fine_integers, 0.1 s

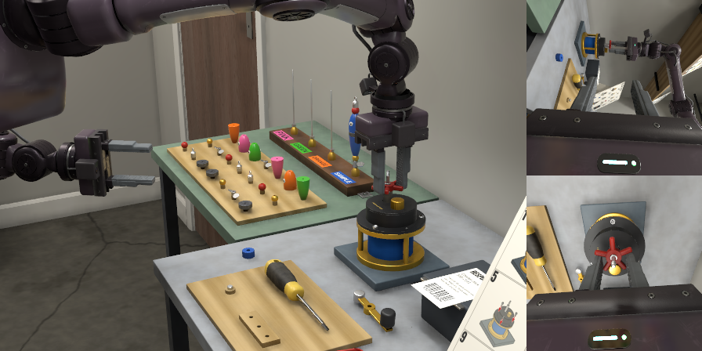R 498 -456 149, -1 0 -100, 92 -40 -1, 33. L 297 -79 160, 51 -86 0, 0 0 100, 50. Base. Camera -629 -1207 693, 69 63 -36, 67 -75 -4
49824,-45565,14932,-26248,-17146,31,3283,29708,-7872,15979,15320,4207,4212,4972,0,0,0

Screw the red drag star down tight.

49553,-45327,14916,-29635,-10191,10,0,29706,-7879,15988,15308,4216,4220,4972,16,-9,3
